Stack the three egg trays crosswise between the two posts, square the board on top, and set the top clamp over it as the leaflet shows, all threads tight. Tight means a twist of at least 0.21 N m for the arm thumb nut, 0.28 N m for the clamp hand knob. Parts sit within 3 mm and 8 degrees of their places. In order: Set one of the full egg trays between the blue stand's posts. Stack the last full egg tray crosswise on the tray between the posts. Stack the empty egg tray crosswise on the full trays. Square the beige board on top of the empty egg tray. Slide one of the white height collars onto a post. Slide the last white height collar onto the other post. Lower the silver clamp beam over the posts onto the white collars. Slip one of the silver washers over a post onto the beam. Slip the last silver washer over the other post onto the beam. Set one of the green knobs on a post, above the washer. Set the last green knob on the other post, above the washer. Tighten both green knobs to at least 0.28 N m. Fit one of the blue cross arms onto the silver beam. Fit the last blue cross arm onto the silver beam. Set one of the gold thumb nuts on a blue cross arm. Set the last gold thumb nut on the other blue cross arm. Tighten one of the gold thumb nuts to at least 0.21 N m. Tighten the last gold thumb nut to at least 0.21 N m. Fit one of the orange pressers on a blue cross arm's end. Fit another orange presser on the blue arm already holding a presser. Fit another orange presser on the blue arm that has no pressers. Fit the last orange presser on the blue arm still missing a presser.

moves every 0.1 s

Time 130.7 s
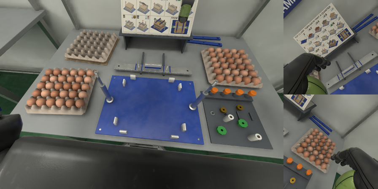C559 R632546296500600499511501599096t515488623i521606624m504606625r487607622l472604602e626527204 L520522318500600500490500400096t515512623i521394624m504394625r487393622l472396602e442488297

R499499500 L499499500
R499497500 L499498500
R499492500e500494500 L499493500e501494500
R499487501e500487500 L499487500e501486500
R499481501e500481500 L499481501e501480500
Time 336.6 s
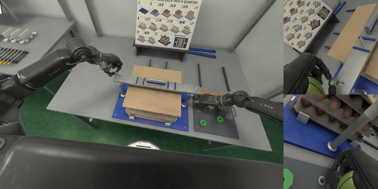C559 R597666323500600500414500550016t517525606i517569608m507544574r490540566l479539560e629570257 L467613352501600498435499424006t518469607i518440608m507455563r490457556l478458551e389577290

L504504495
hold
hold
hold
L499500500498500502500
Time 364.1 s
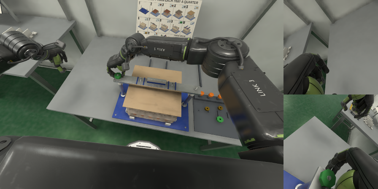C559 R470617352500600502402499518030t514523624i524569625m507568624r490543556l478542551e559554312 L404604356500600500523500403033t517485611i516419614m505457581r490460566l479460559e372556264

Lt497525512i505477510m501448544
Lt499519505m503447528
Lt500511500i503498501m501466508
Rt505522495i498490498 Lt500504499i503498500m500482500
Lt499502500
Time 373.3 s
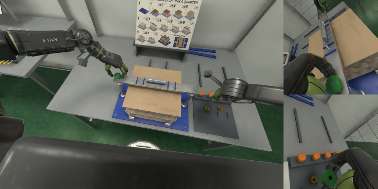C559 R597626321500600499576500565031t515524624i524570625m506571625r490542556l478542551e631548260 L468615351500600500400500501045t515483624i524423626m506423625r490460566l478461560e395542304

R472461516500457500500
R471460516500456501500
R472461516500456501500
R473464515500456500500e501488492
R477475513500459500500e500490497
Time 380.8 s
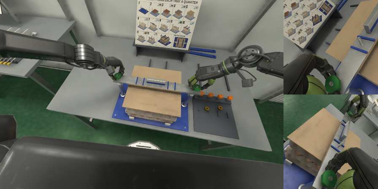C559 R573617330500600499403501525031t514524624i524569625m506570625r490543556l478542551e628543266 L468616350499600499437499422030t515475624i524431625m506430625r490457556l478458551e394531300

R498497499501518500500 L499497500501519499500t500480494
R499497499501507500500 Lt500479494m500511497
hold
Rt505522494 Lt499478494i499512497
R498498498501499500500t504516496i499493498m500492497 Lt499483496i499509498m500508498
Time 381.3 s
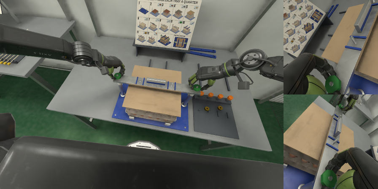C559 R573617330500600499406500535031t515524624i524569625m506570625r490543556l478542551e629542263 L468616350499600500429499430030t516476624i524431625m506430625r490457556l478458551e395527301

Rt501506499i500498499m500497499 L499498499500499499500t500494499i499503499m500503499
R499498498500496500500t499499500i500501500m500501500 L499498499500496499500t500501500i499499500m500499500e494509498
R499498498500482500500t500497500i500503500m500503500 L499499498500483499500t500503500i500496500m500497500e488526497
R498498499500468500500t500495500i500505500m500505500 L499499499500469499500t500504500i500495500m500495500e489538499
R499499499500461500500t500495500i500505500m500505500r500498503l501498502 L499498500500460499500t500505500i500494500m500495500r500500503l501502503e498538505
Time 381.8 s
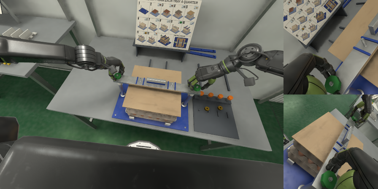C559 R573616330500600500400500503040t515519624i524573625m506575625r490543556l478542551e628543268 L468615351500600500454499411038t516480624i524427625m506426625r490457556l478458551e392537300

R500499500500454500500t500496500r500497504l501497503 L499498500500453500500m500496500r500501504l500501503
R500499500500447500500t500499500m500501500r500498506l500499504 L500499500501446500500m500499500r500502507l501502505
R500500500500444500500m500499500l500499503 L501499500501444500500r500501504l500501503
R500500499500445499500 L501500499500445501500r500499503e547502532
R499499499500444499500r500500502l500500502 L500499498499443501500i500501500r500500502l500500502
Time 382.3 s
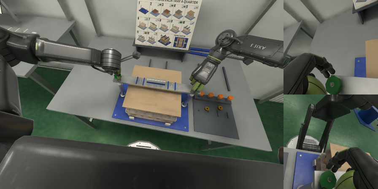C559 R573617330499600500443500418043t515517624i524576625m506576625r490540562l478539556e614546287 L468616351501600501551500414044t515483624i524424625m506424625r490458563l478460556e406545312

R500499499500444499500r500500502l501500502 L500498498500443501500r500500502e545506523
R500499499500444499500r500500502e472495523 L499501497499444501500e546494519
R500498499500444499500r500500502l501500502 L500500497499445501500r500500502l500500502e547479515
R500498499501444499500r500500502l500500502 L500497498499444501500e541477510
R500500499501444499500 L499498499499444500500r500501501l501500501e533489507
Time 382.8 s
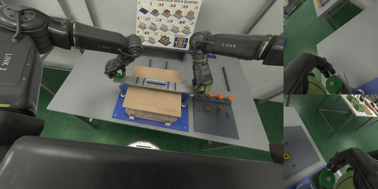C559 R573617329499600500543500410043t515517624i524576625m506576625r490540566l479539559e602542297 L468616350500600500600500502043t515483624i524425625m506424625r490459566l478460559e429540321

R500499500501443499500 L499498499500444500500l501501501e525497505
R499499499500444499500 L499498499500444500500
R499498499500444499500 L500498499500444500500e506511502
R500498499500445499500 L499500499500444500500
R500499499500444500500 L499500499500444500500
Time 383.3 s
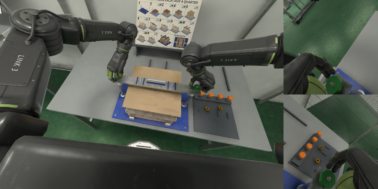C559 R573616330500600500600500493043t515517624i524576625m506576625r490540566l478539559e603536296 L468615350499600501548500588043t515483624i524425625m506424625r490460566l479461560e435543322

R499499499500444500500e519486482 L499499499500444499500
R499499499500444500500 L499498499500444500500
R499498499500445500500e534504467 L499499499500444500500
R500499498500444500500e542518456 L499499499501444500500
R501499499501445500500 L499499499501445500500
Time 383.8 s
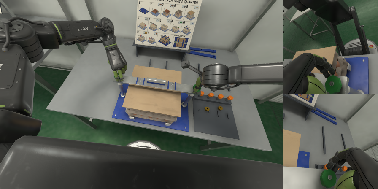C559 R572616329500600499555501584043t515517624i524576625m506576625r490540566l478539559e619536280 L468615350499600500447499585043t515483624i524425625m506424625r490460566l479461560e419546318

R501499499501445500500 L500498499501445499500
R501499499500446500500 L499499498501446499500
R501499499500453500500 L499499498501453499500
R501499500500460501500e508494478 L499499499501460499500
R501499500500467501500 L500499499501467499500
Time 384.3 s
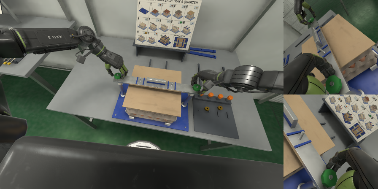C559 R572616330500600499470501595043t515517624i524576625m506576625r490540566l478539559e630536260 L468615351500600500401500513043t515483624i524425625m506424625r490460566l479461560e398543307

R501499501501480501500 L500498499500479499500
hold
R501499500500499500500
hold
hold
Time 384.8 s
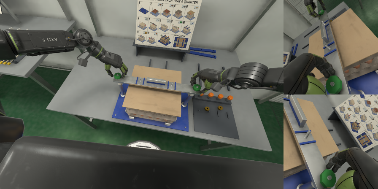C559 R573616330500600500458500591043t515517624i524576625m506576625r490540566l478539559e630534259 L468615351500600500400500501043t515483624i524425625m506424625r490460566l479461560e395541304

R499499499500501500500t500505500i500495500m500495500 L499499498501501500500t500495500i500505500m500505500
R499499499499505500500e501506501 L499500498501505500500
R498500499499519500500t500505500i500495500m500495500e502517503 L499500499500519501500i500505500m500505500
R499500500500533500500t500504500i500496500m500496500e501528506 L500500499500533501500t499496500i500504500m500505500
R501499501501542500500t501501500i500499500m500499500e497524515 L500500499500542500500t499499500i500501500m500501500
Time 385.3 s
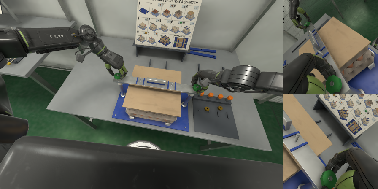C559 R572617330500600499492501600034t515522625i524570625m506571626r490540566l478539559e631541260 L468615351500600501406499535034t515478625i524429626m506429626r490460566l479461560e399543307

R501499500501548500500t502516496i499493498m500492497r500500498l501500499 L499500498499548500500t501487497i499507498m500506498r500500499l500499499
R500499499500553500500t503532489i498485496m500485494r500500497l501500497 L499499499499553500500t503472491i498514496m500513495r500500497l501500497
R499499499500556500500t504538484i497481494m499482492 L499500499500555500500
R500498499500556499500t503536486m499483494r500500497l501500497e466498551 L499499498500555501500t503473491i498514496r500500497l501500497
R500498499500556499500m499482494r500500497l501500498 L499499498500556501500t503471490i498516496m500514495r500500497l501500497
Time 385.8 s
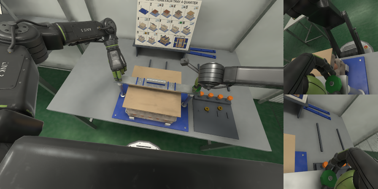C559 R572617330499600500579501561030t515525624i524569625m505570625r490540562l479539556e620546280 L468616350500600500478500598030t515476624i524430625m506430625r490460563l479461556e420548319

R500498499499557499500t503533488i498483495m500483494l500500498e464500540 L499499498500557501500t503470489i498516495
R500498498499557499500t502529490i498485496m500485495r500500497l500500498e463485535 L499499497500556501500t503472490i498515496m500513495r500500497l500500498
R500498498499556499500t501524492i498488497m501488496l500500498e464477529 L499499497500556500500t503475492i498513497m500511496r500499497l500500498
R500498497499556499500t501520494i498491498m500490497r500501497l500501498e471482520 L499499498500556500500t502477493i498512497m500510496l500500498e516486502
R499498498500556500500t500517496i498492499m500492498l500501498e481494513 L499499498500556500500t501479494i499511497m500508497r500499497l500499498
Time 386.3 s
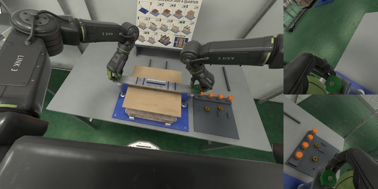C559 R573617330500600500592500460030t516524624i524569625m506570625r490541558l479540553e603539296 L468615350500600500575500567030t516476624i523431625m505431625r490459558l479461553e434543322

R499498498500556500500t500515497i498492499r500501498 L499499498500556500500t501480494i499510497
R499498497500555500500r500501498l500501499 L499499498500555500500t501481495i499510498m501507498r500499498l500499499
R498499497500556500500t500513497i499493498m500493498 L498498498501556500500t501480495l500499499
R498499498500556500500t500512497i499494498m500495498r500501499l500501499e507510496 L498498498500556500500t501477493i498512497m500509497r499499499l500499499
R498498498500555501500t499512497i499495498r500502499 L499499499500556500500r499498499l500499499
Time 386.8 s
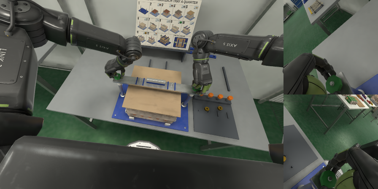C559 R573617330500600500511500401031t515523624i524569625m506570625r490542556l478541551e602544297 L468616350499600500595501468031t516476624i524431625m506431625r490458556l478459551e430535320

R498498498500555501500t499513497m500494498 L499499499500555499500m500509497
R498498498500556500500t500520495i499491498m500491497 L499498498500555499500t501476493l500499500
R498498498500556500500t501525492i498489497m500489496 L499498498500556499500t501475493i499513497m501510497e458499482
R498498499500555500500t502526492i498488497m500488496 L499498498500556499500m500510496e450509477
R498498499500555500500t502526492 L499498498500556499500t501477493e447513472
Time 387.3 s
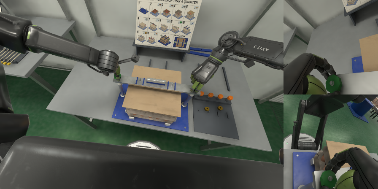C559 R573617330500600499419500441030t515524624i524569625m506570625r490543556l478541551e616546285 L468616350499600500519500402030t516475624i524430626m506430625r490457556l478458551e409532312

R498498499501556500500 L499498499500556499500t501479494i498513497
R498498499501553500500t501524493 L499498499500553499500t500482495i498512497m500509497
R499498499500545500500t501523494i498490498m499489497 L499498499500545499500t500483495i498511497
R499498499500536501500t501521494i498491498m499490497 L500498498500537498500t500484495m501508497
R499498500501532500500t502520495i499492498m500491497 L500498498499532498500e505477497
